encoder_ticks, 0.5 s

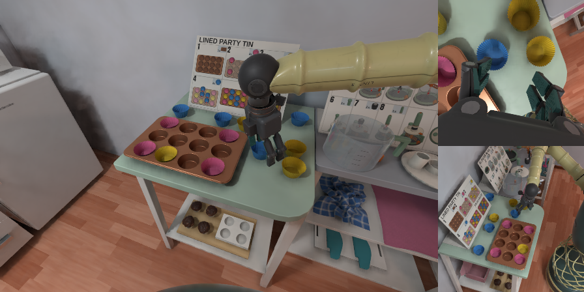R joints 121 33 76 124 104 90 -39, 573 -50 882, 15 -20 -97, -82 -58 -1, 80. Torso joints 408. Head 9 41. Camera 133 13 1265, 74 12 -66, 16 -99 0
3426,2421,2908,3456,3231,3071,1606,80,408,2154,2518

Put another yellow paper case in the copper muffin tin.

3429,2547,2884,3499,3192,3093,1529,80,409,2154,2518
